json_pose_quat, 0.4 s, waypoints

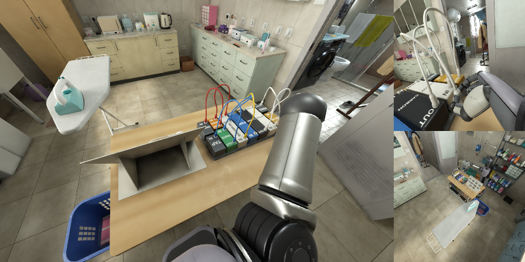R 324 -630 863, 89 -5 -46, -3 -100 6, 2, tips 15 28 90, 15 48 92, 5 38 53, -8 36 47. Base. Head -28 48. Camera 120 -40 1384, 59 -31 -74, -47 -88 0
{"arm": {"position": [0.324, -0.630, 0.863], "rotation": [0.034, 0.854, 0.005, 0.519], "gripper": 0.002, "thumb": [0.015, 0.028, 0.090], "index": [0.015, 0.048, 0.092], "middle": [0.005, 0.038, 0.053], "ring": [-0.008, 0.036, 0.047]}, "base": [0.000, 0.000, 0.000], "head": [-0.488, 0.836]}

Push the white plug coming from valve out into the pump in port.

{"arm": {"position": [0.344, -0.558, 0.887], "rotation": [0.057, 0.827, -0.077, 0.554], "gripper": 0.000, "thumb": [0.017, 0.044, 0.081], "index": [0.019, 0.031, 0.081], "ring": [-0.008, 0.035, 0.048]}, "head": [-0.486, 0.836]}
